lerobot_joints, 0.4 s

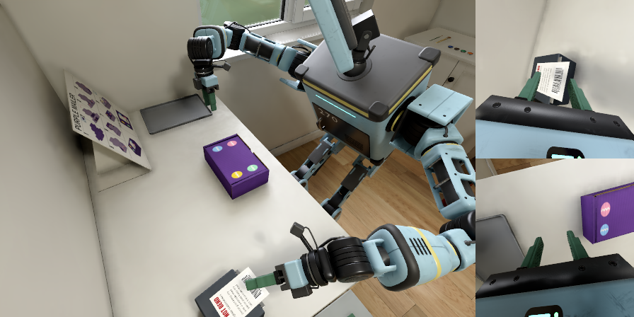R joints 151 65 -101 104 111 -93 46, 487 -336 968, 2 17 -99, 10 98 17, 47. L joints 112 51 -75 83 -94 37 -74, 736 262 913, 71 -47 -53, -61 -2 -79, 54. Torso joints 304. Base. Camera 872 386 1512, -40 -56 -72, -81 59 -1
{"right_j1.pos": 151.3, "right_j2.pos": 64.9, "right_j3.pos": -101.5, "right_j4.pos": 104.3, "right_j5.pos": 111.3, "right_j6.pos": -93.2, "right_j7.pos": 46.3, "right_grip.pos": 43, "left_j1.pos": 112.1, "left_j2.pos": 50.8, "left_j3.pos": -74.8, "left_j4.pos": 82.9, "left_j5.pos": -94.0, "left_j6.pos": 37.3, "left_j7.pos": -74.1, "left_grip.pos": 49, "t1.pos": 304.4, "forward.pos": 0.0, "left.pos": 0.0, "turn_left.pos": 0.0}

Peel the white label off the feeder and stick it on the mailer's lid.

{"right_j1.pos": 151.2, "right_j2.pos": 64.8, "right_j3.pos": -101.5, "right_j4.pos": 104.2, "right_j5.pos": 111.3, "right_j6.pos": -93.2, "right_j7.pos": 46.2, "right_grip.pos": 43, "left_j1.pos": 112.1, "left_j2.pos": 50.7, "left_j3.pos": -74.8, "left_j4.pos": 82.8, "left_j5.pos": -94.1, "left_j6.pos": 37.3, "left_j7.pos": -74.1, "left_grip.pos": 13, "t1.pos": 304.4, "forward.pos": 0.0, "left.pos": 0.0, "turn_left.pos": 0.0}
